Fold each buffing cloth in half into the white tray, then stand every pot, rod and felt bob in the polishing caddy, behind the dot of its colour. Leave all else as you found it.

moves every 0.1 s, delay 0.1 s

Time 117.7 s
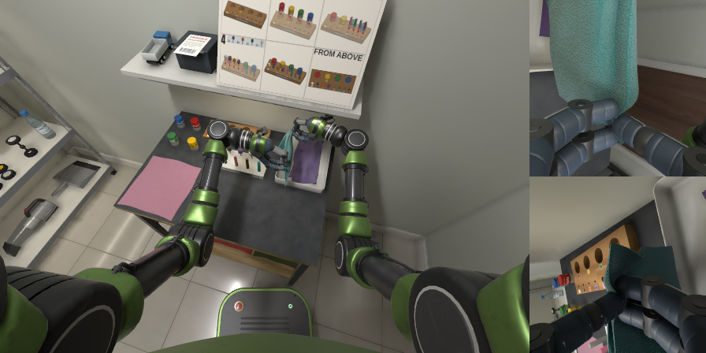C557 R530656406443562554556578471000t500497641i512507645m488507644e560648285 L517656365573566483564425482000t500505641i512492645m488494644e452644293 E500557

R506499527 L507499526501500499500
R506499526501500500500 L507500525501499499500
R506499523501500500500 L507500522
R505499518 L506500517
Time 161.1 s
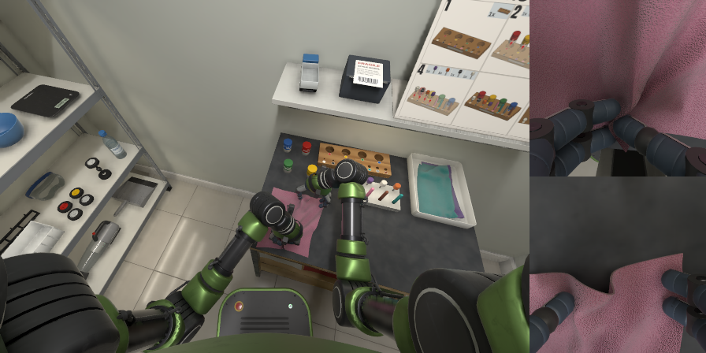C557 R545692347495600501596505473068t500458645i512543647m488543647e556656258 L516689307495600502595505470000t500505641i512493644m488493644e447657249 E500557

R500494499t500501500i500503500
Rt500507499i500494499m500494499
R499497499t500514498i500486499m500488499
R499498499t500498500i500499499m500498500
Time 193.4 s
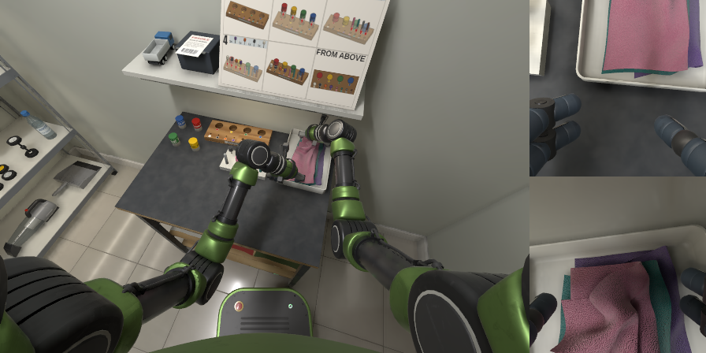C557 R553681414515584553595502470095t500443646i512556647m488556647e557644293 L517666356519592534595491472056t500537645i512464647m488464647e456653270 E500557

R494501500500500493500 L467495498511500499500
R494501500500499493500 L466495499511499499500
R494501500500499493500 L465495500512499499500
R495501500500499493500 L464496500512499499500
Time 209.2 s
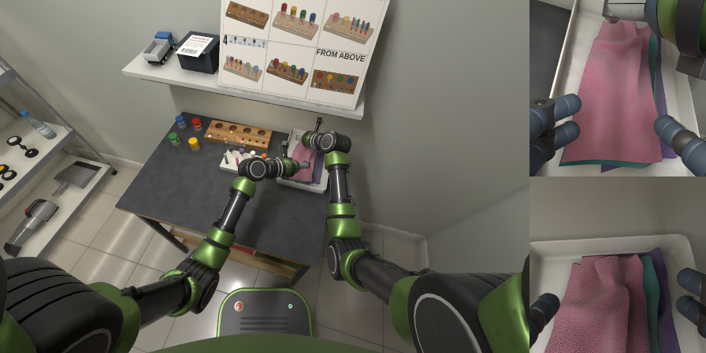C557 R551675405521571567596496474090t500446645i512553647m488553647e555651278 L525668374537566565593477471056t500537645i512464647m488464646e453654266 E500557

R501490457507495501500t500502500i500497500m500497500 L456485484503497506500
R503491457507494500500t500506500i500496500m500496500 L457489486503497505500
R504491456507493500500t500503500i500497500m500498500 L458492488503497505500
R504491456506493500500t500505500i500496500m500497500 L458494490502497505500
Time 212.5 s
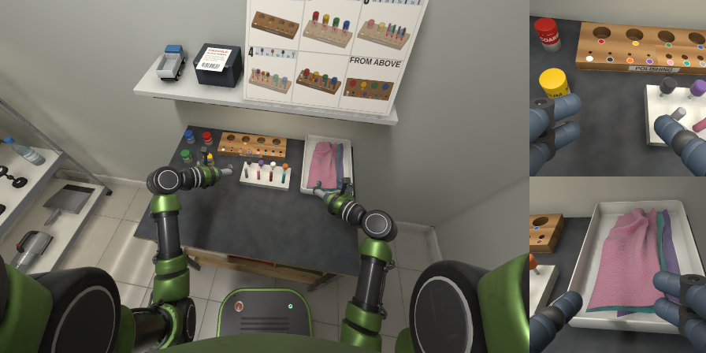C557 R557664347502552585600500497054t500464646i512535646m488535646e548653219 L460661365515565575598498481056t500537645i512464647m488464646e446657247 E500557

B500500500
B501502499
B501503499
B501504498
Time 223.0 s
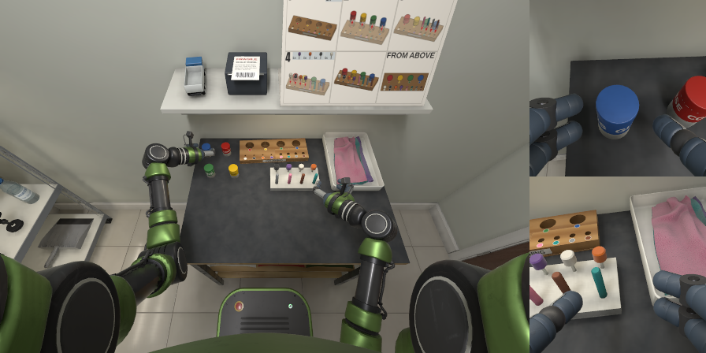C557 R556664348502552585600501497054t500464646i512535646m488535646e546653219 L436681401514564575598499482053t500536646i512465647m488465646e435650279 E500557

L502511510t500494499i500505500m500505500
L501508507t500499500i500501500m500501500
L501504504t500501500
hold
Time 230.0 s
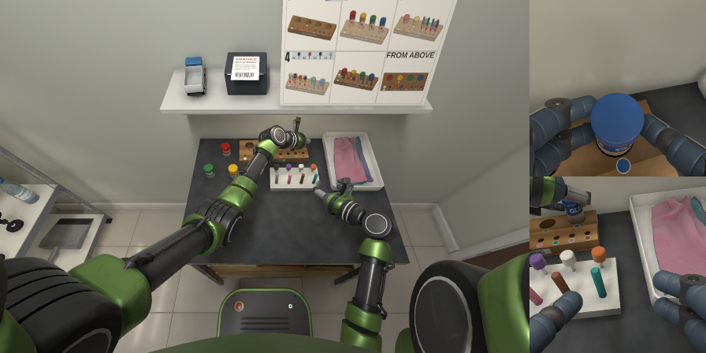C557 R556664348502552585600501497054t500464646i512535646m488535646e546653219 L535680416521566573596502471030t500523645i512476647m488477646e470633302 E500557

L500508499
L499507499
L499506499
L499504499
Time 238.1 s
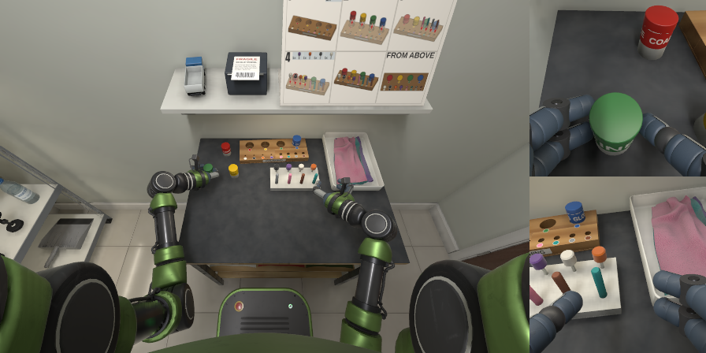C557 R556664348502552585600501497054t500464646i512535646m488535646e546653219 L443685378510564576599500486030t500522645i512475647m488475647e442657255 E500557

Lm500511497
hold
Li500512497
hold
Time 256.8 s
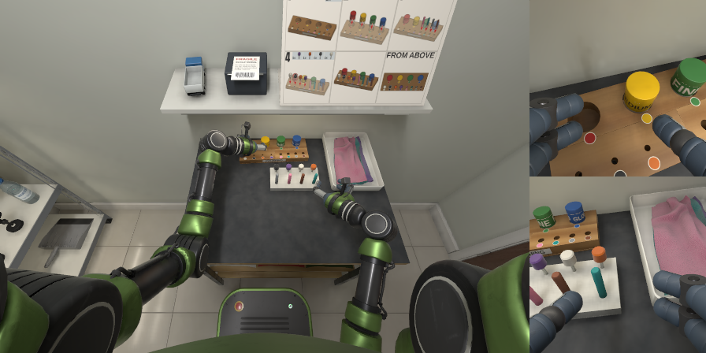C557 R556664348502552585600501497054t500464646i512535646m488535646e546653219 L486672402525565572594501467053t500536646i512466647m488466646e448649283 E500557

L462497490501493499500
L461499493500493500500
L459502495500493500500
L457505495500493500500
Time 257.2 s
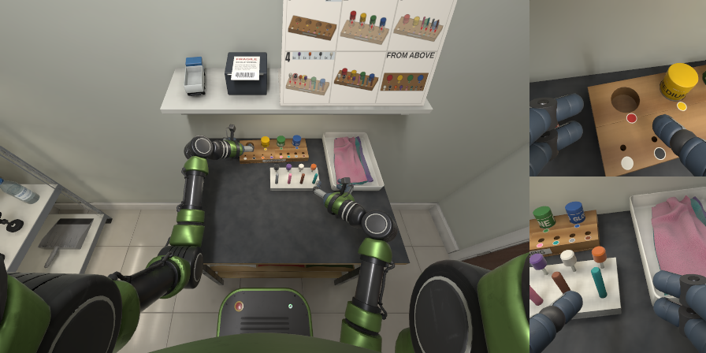C557 R556664348502552585600501497054t500464646i512535646m488535646e546653219 L472672400519564574597500475053t500536646i512466647m488466646e444651278 E500557

L457506496500494500500
L460507497500495500500
L469509498500496500500
L479512499
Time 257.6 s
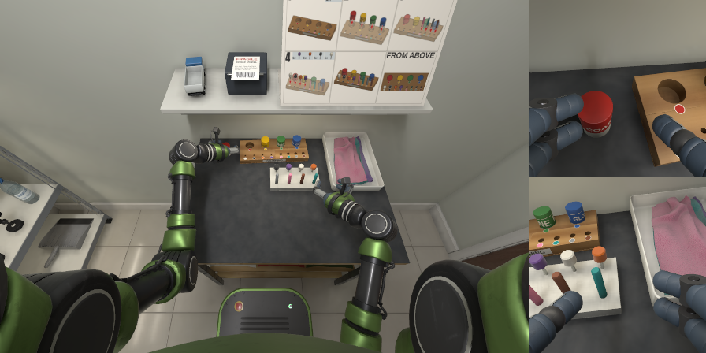C557 R556664348502552585600501497054t500464646i512535646m488535646e546653219 L458675399515564575598500481053t500536646i512466647m488466646e442652275 E500557

L490515505
L497518511t500499500i500501500m500501500
L501520517
L503519518m500500501
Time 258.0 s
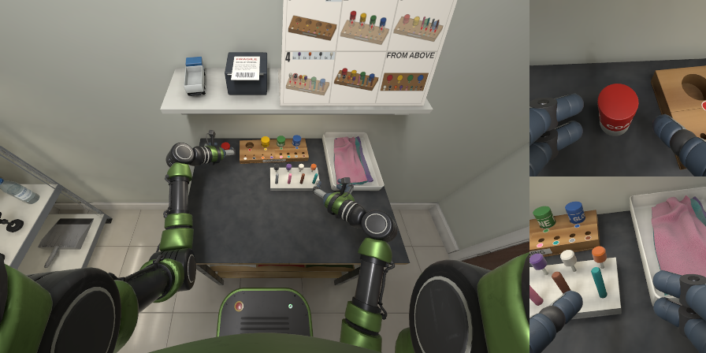C557 R556664348502552585600501497054t500464646i512535646m488535646e546653219 L456680401514564575598500482052t500536646i512466647m488466646e441652276 E500557

L503514515t500496500i500503500m500503500
L503510509t500498500i500502500m500502500
L502504504t500495499i500504499m500504499
Lt500501500i500501500m500501500
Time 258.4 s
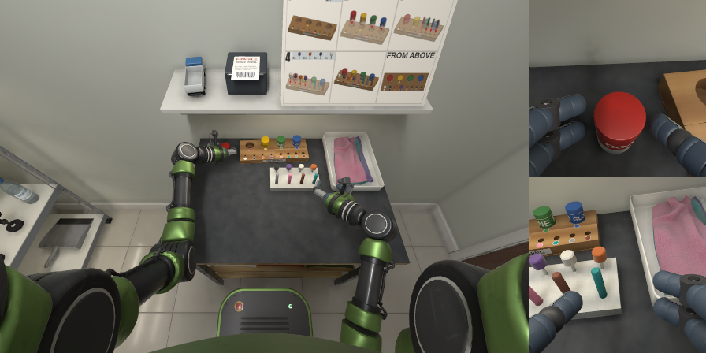C557 R556664348502552585600501497054t500464646i512535646m488535646e546653219 L457685406514564575598500482047t500532645i512468647m488468646e441650281 E500557

Lt500501500i500499500
Lm500499500
Li500499500
hold
Lt500495500i500505500m500505500
hold
Lt500495500i500505500
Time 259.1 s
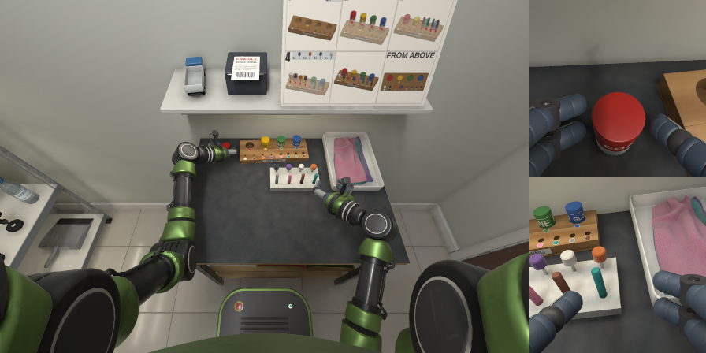C557 R556664348502552585600501497054t500464646i512535646m488535646e546653219 L457685406514564575598500482043t500531645i512470647m488470646e441650281 E500557

Lt500495500i500505500m500505500
Lt500495500i500505500m500505500
Lt500495500i500505500
Lt500501500i500499500m500505500
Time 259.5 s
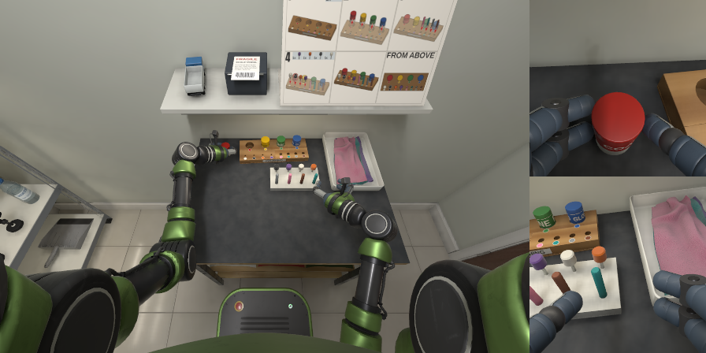C557 R556664348502552585600501497054t500464646i512535646m488535646e546653219 L457685406514564575598500482032t500525646i512475647m488476647e441650281 E500557

Lt500497499i500502499m500502499
Lt500492497i500506498m500505498
L500500500t500486496i500510498m500508498
Lt500487496i500510498m500509498
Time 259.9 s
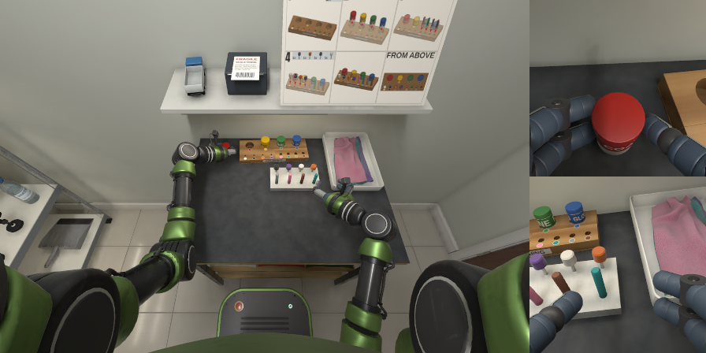C557 R556664348502552585600501497054t500464646i512535646m488535646e546653219 L457685406514564575598500482030t500524645i512476646m488477646e441650281 E500557

hold
Li500511497
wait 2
L500496499
L500492499
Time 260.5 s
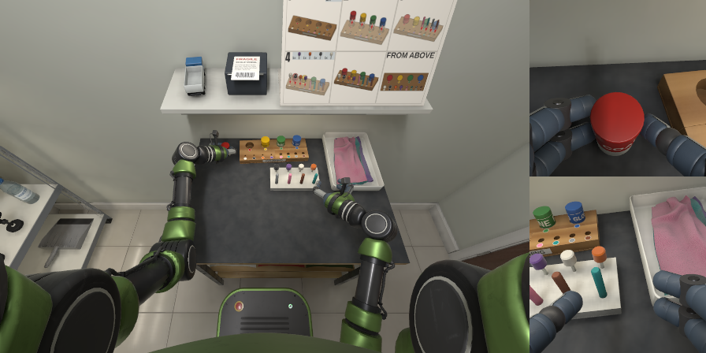C557 R556664348502552585600501497054t500464646i512535646m488535646e546653219 L457685407514564575598500482030t500523645i512476647m488477646e441650282 E500557

L500485499
L500480499
L500476499
L502476500
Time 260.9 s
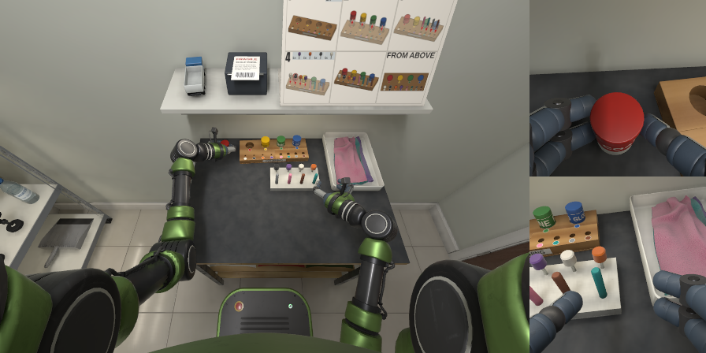C557 R556664348502552585600501497054t500464646i512535646m488535646e546653219 L457680406514564575598500482030t500523645i512476647m488477646e441650282 E500557

L510479501500502500500
L520483504500505500500
L527488505500508500500
L530494506500510500500
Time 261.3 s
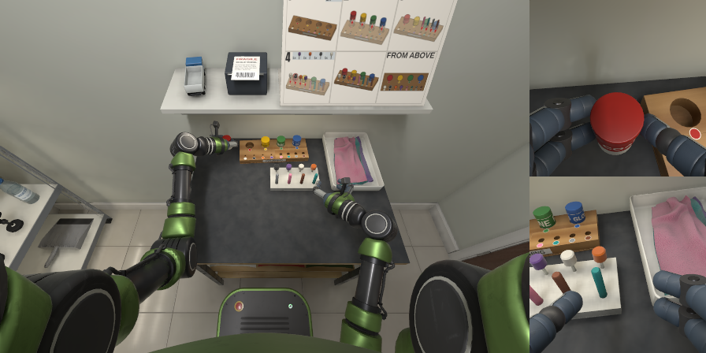C557 R556664348502552585600501497054t500464646i512535646m488535646e546653219 L462674408517564575598500478030t500523645i512476647m488477646e442649284 E500557

L531498507500511500500
L530500508501511500500
L529501508500510500500
L528502507500509500500
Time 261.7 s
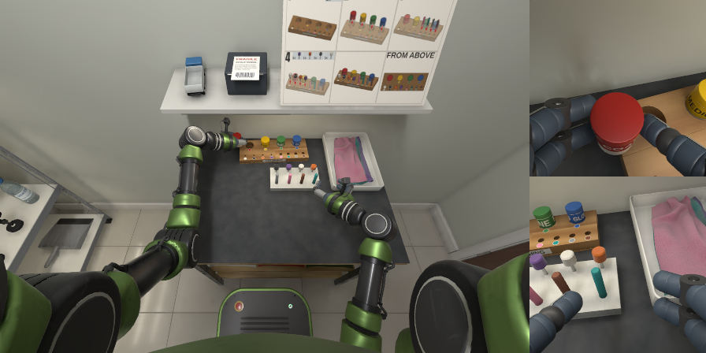C557 R556664348502552585600501497054t500464646i512535646m488535646e546653219 L472673410525564573594500467030t500523645i512476647m488477646e443646289 E500557

L526504506500506500500
L522505504500504500500
L516505503
L510503502500502500500
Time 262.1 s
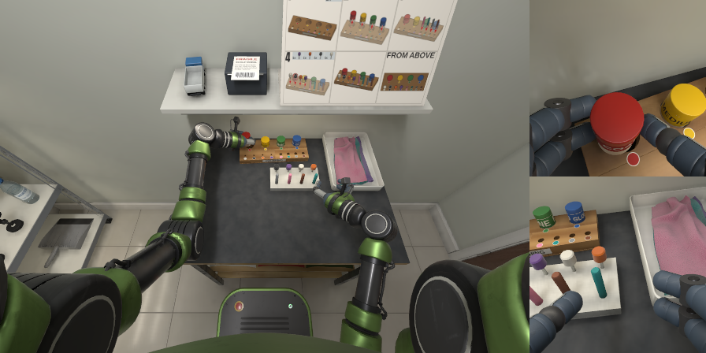C557 R556664348502552585600501497054t500464646i512535646m488535646e546653219 L481675412530564570592500460030t500523645i512476647m488477646e446644294 E500557

hold
Lt500489497m500510497
hold
hold
L501500499501500502500
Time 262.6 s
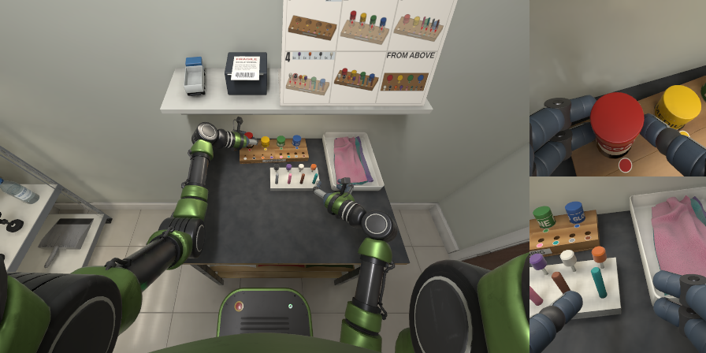C557 R556664348502552585600501497054t500464646i512535646m488535646e546653219 L482676413531564570591500459030t500523645i512476647m488477646e446643295 E500557

L501501499501500503500
L502502499500500503500
L501503499
L500504499
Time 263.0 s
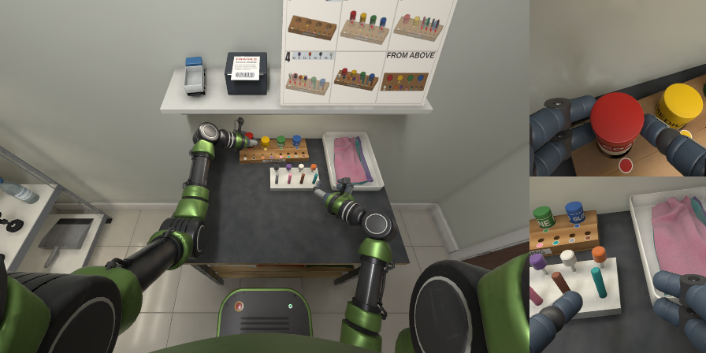C557 R556664348502552585600501497054t500464646i512535646m488535646e546653219 L483677413529565570591503459030t500523645i512476647m488477646e447643295 E500557

L499506499
L499507499
L500508499
L500509499
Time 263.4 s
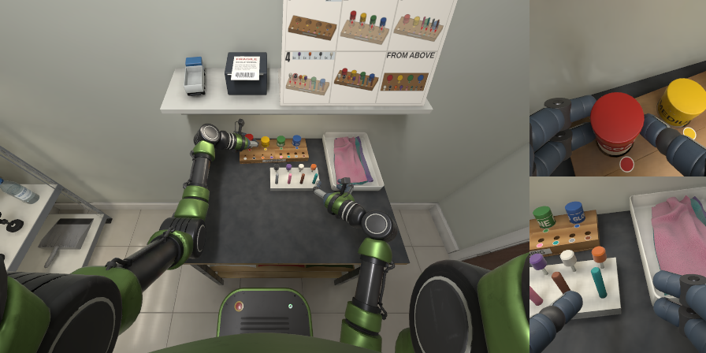C557 R556664348502552585600501497054t500464646i512535646m488535646e546653219 L483680413529565570591503459030t500523645i512476647m488477646e447643295 E500557

L500509499
L500507499
L500506499
hold
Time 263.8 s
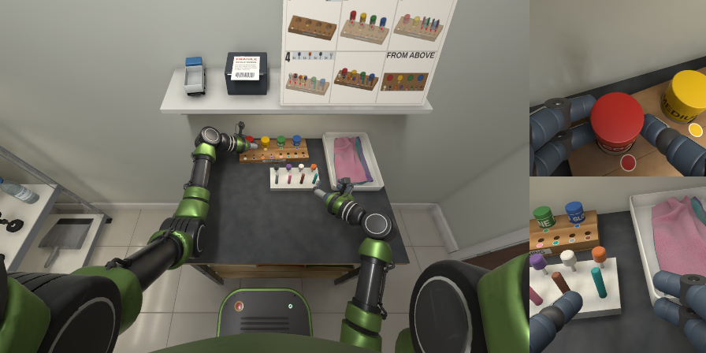C557 R556664348502552585600501497054t500464646i512535646m488535646e546653219 L483683413529565570591503459030t500523645i512476647m488477646e447643295 E500557

L500502499
hold
hold
hold
Lt500492498i500508498m500507498
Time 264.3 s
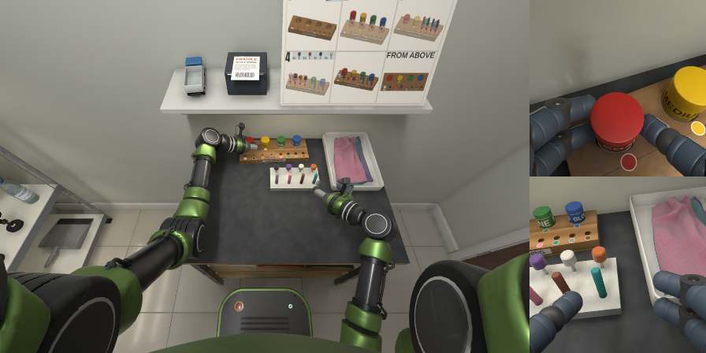C557 R556664348502552585600501497054t500464646i512535646m488535646e546653219 L483683413529565570591503459030t500524645i512476647m488477646e447643295 E500557

Lt500497499i500503499m500503499
Lt500501500i500499500m500499500
Lt500502500i500498500m500498500
Lt500503500i500497500m500497500
Lt500504500i500496500m500496500
Lt500506500i500495500m500494500
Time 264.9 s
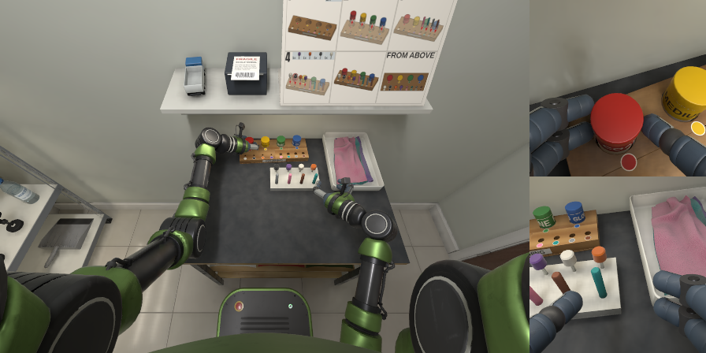C557 R556664348502552585600501497054t500464646i512535646m488535646e546653219 L483683413529565570591503459037t500527645i512473647m488474647e447643295 E500557

hold
hold
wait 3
R498499499t500503499i500499500m500498500 L499497498
R494500499t500510498i500493499m500493499 L499494496
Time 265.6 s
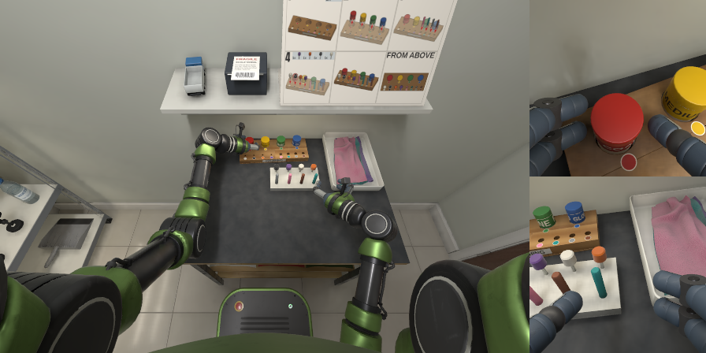C557 R556664348502552585600501497054t500464646i512535646m488535646e546653219 L483683413529565570591503459046t500532645i512469647m488469647e447643295 E500557

R489500499501499500500t500505500i500495500m500495500 L497489493
R483501499501498500500t500504501i500496501m500496501 L496485490
R478502500t500503501i500496501m500496501 L494482486
R474503501501498499500t500504500i500496500m500495500 L493481482
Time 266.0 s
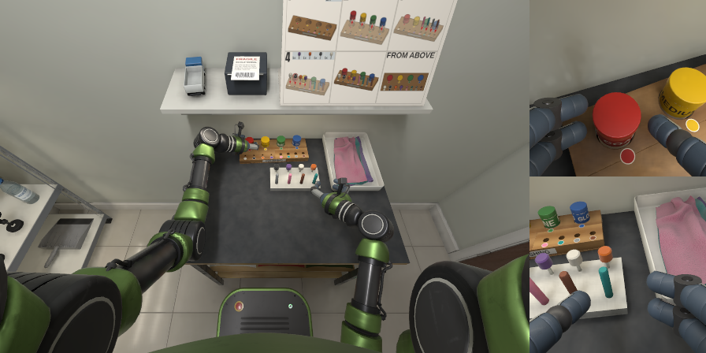C557 R552665348501552586600501498042t500471645i512530647m488530647e548652217 L482680411529565570591503459046t500532645i512469647m488469647e446645292 E500557

R472504502501498499500t500505500i500495500m500494500 L493482479501501500500
R471505502502497500500t500505500i500495500m500495500 L492484477501502500500t500498501i500502500m500502500
R472505503t500505500i500495500m500495500 L492485476501504499500t500497500i500503500m500503500
R472506503501498500500t500505500i500495500m500495500 L491486475500507499500t500498500i500504500m500503500
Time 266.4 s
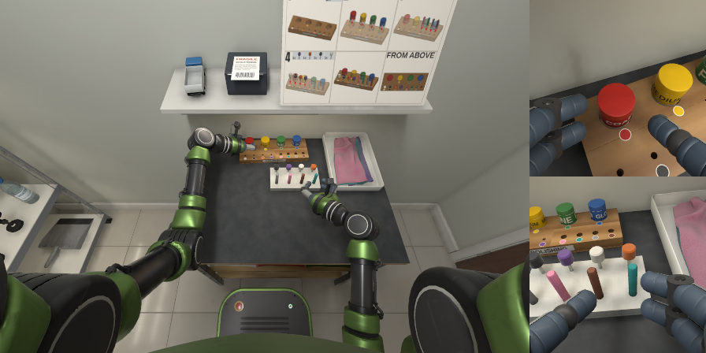C557 R542666349499550586600500501030t500477646i512524647m488523647e552652216 L479674404530565570591503458044t500531645i512470647m488470647e445648286 E500557

R473506505t500504500i500495500m500495500 L491488473500509498500t500498500i500502500
R473507506t500502499i500498499m500498499 L490489472501511498500t500494499i500505499m500505499
R475508508t500510497i500493498m500492498 L490491470501512498500t500498500i500501500m500501500
R476509509t500503499i500498499m500497499 L490492469501513498500t500497499i500504499m500503499
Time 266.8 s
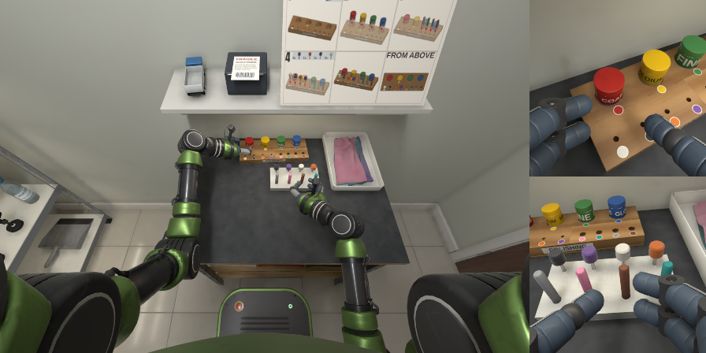C557 R533669351499550587600500502021t500481645i512519646m488519646e557653218 L476670395539564567586502449036t500527645i512474646m488474646e443650281 E500557

R479509510t500507498i500494499m500494499 L491494471501513498500t500498500i500503500m500502500
R482508510t500495502i500501501m500502501 L492497474501512498500i500502500
R487507507t500495502 L494498481501510498500t500493499i500505499m500505499
R492504505 L496499486500507499500t500500501i500501500m500500501
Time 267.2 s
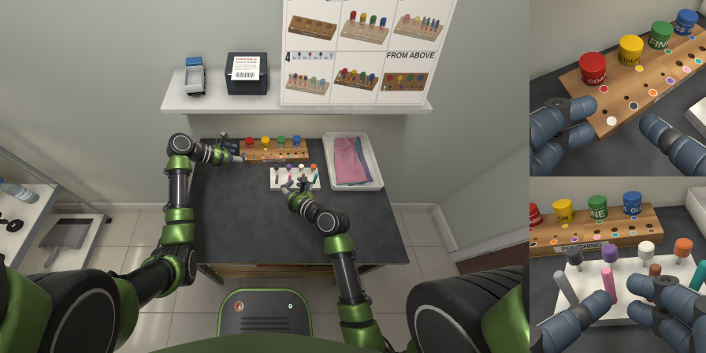C557 R526672355498550587600500502014t500485644i512516646m488515646e559654222 L473668385550562561577501437031t500524645i512476646m488476646e441651278 E500557

R496502502 Lt500496499i500504499m500504499
L499499496t500502501i500499501m500500501
hold
hold
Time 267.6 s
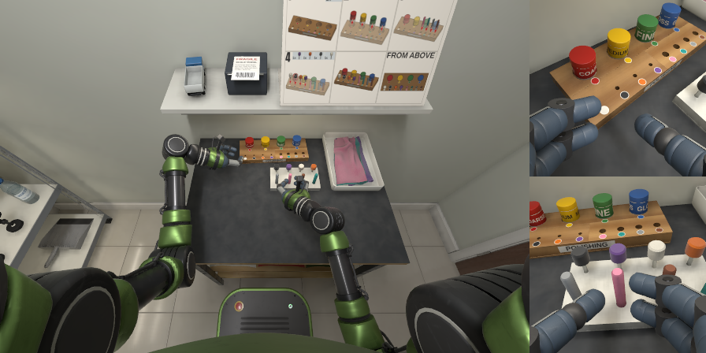C557 R524673356498550587600500502019t500481646i512517646m488517646e559654223 L473668383553561559574500433029t500523645i512478647m488477647e440651278 E500557

hold
R500501502
R500504505
R500507510
R500509513
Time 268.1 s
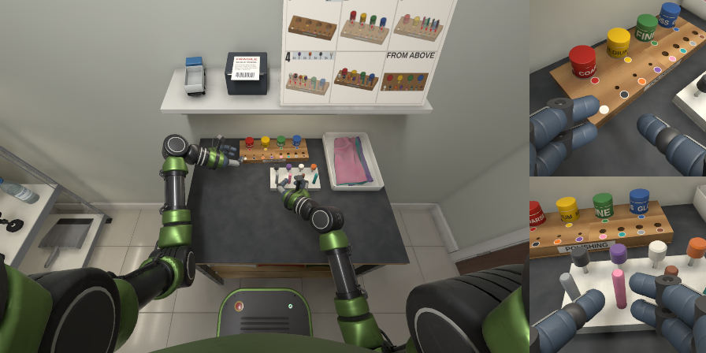C557 R524674357498550587600500502019t500481646i512517646m488517646e559655225 L473668383553562559574500433029t500524645i512478647m488477647e441651278 E500557

R500509515
R500510514
R500508513
R501506509
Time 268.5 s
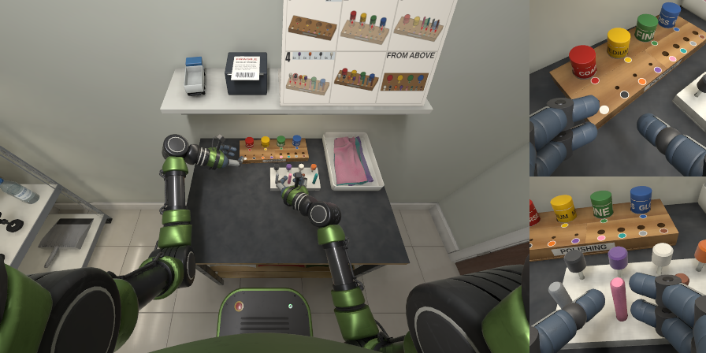C557 R524677363498550587600500502019t500481646i512517646m488517646e558656230 L473668383553562559574500433029t500524645i512478647m488477647e441651278 E500557

R501504505
hold
R500500500
hold
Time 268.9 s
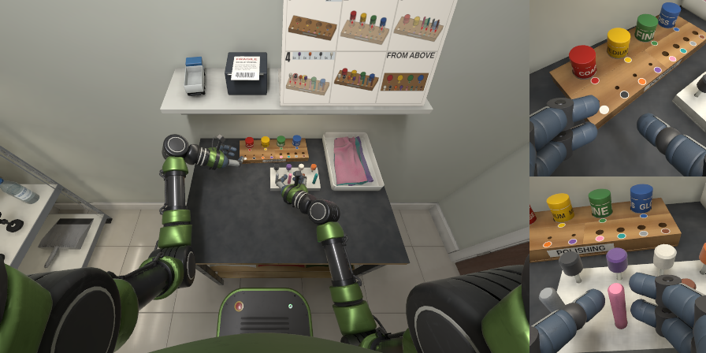C557 R524678364498550587600500502019t500481646i512517646m488517646e557656231 L473668383553562559574500433029t500524645i512478647m488477647e440651278 E500557

hold
Rt500505500i500496500m500496500
hold
Rt500505500i500496500m500495500
Rt500505500i500496500m500495500
Rt500505500i500496500m500495500
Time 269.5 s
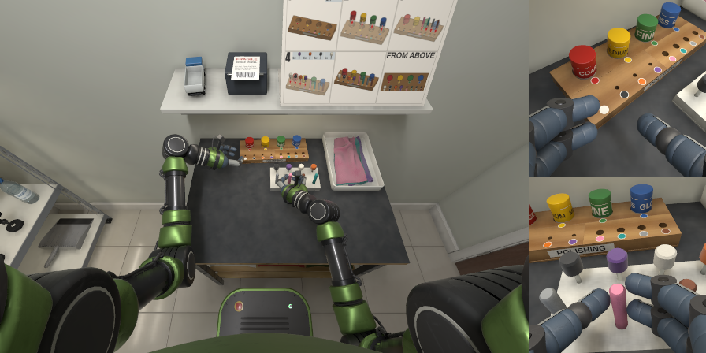C557 R524678364498550587600500502010t500486646i512514646m488513647e557656231 L473668383553562559574500433029t500524645i512478647m488477647e441651278 E500557

Rt500500499i500496500m500500499
Rt500503498i500498499m500498499
Rt500507497i500497498m500495498
Rt500510496i500495497m500493497
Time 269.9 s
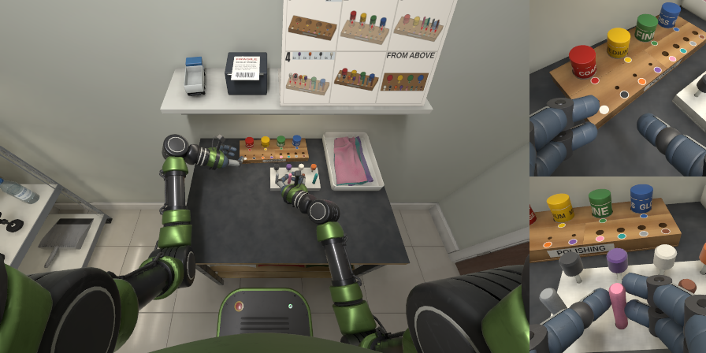C557 R524678364498550587600500502008t500487645i512512647m488512646e557656231 L473668383553562559574500433029t500524645i512478647m488477647e441651278 E500557

Rm500493498
Ri500494498
hold
hold
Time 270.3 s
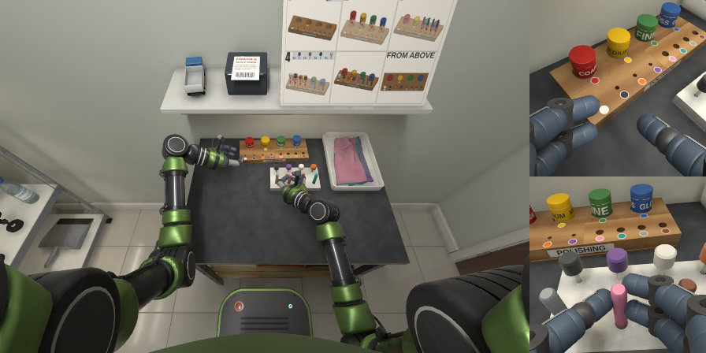C557 R524678364498550587600500502006t500489645i512512646m488512647e557656231 L473668383553562559574500433029t500524645i512478647m488477647e440651278 E500557

R500497499
R500495499
R500493499
R500491499
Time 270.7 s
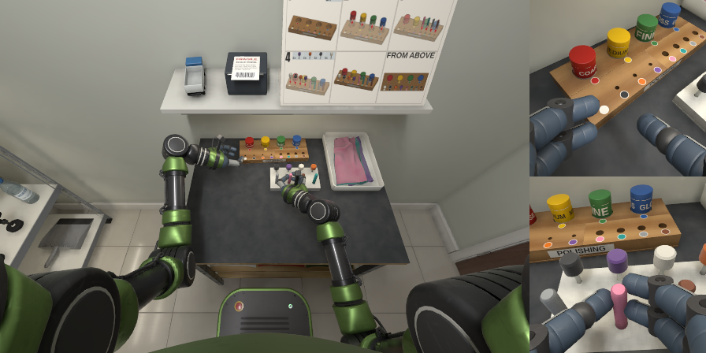C557 R524678364498550587600500502006t500489645i512512646m488512647e557656231 L473668383553562559574500433029t500524645i512478647m488477647e440651278 E500557

R500488500
R500487500
R500485499
R500484499
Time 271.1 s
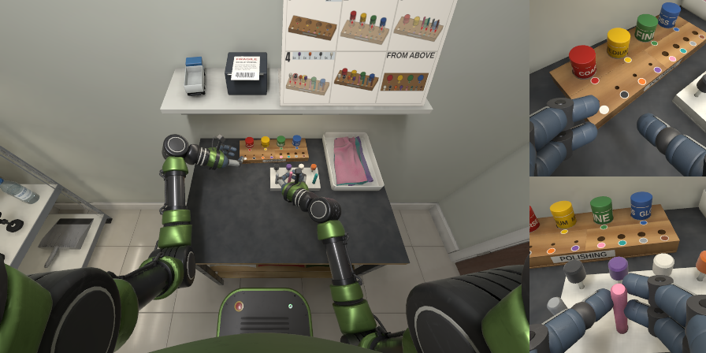C557 R524674364498550587600500502006t500489645i512512646m488511647e557656232 L473668383553562559574500433029t500524645i512478647m488477647e440651278 E500557

R500483499
R501484499
hold
hold
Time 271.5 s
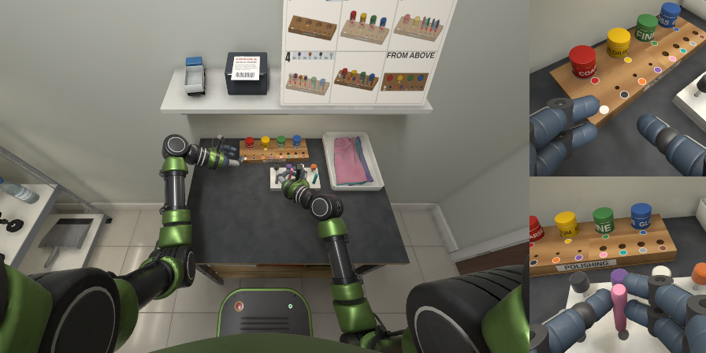C557 R524669364498550587600500502006t500489645i512512646m488511647e557656232 L473668383553562559574500433029t500524645i512478647m488477647e441651278 E500557

R500498499
Rt500507498m500493497
hold
hold
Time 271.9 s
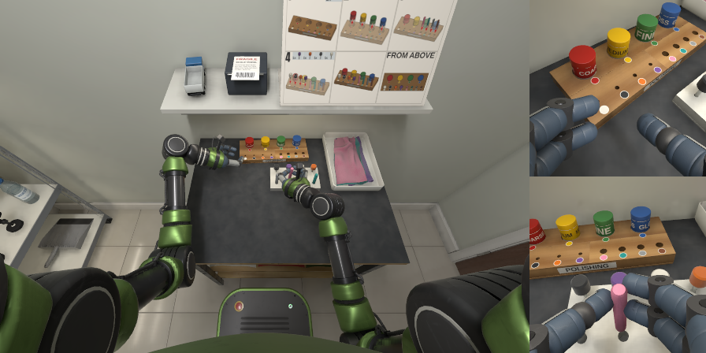C557 R524668364498550587600500502006t500489645i512512646m488511647e557656232 L473668383553562559574500433029t500524645i512478647m488477647e440651278 E500557

R500497501
R500493502
R500487505
R499483508
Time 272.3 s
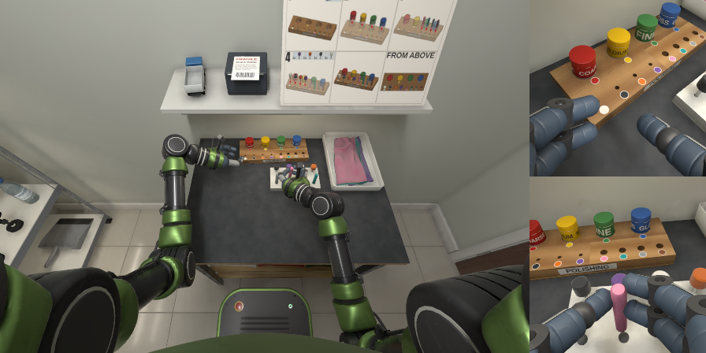C557 R524667365498550587600500502006t500488645i512512646m488511646e557656234 L473668383553562559574500433029t500524645i512478647m488477647e440651278 E500557

R498483513
R498485518
R497489525499497498500
R496493530497494497500
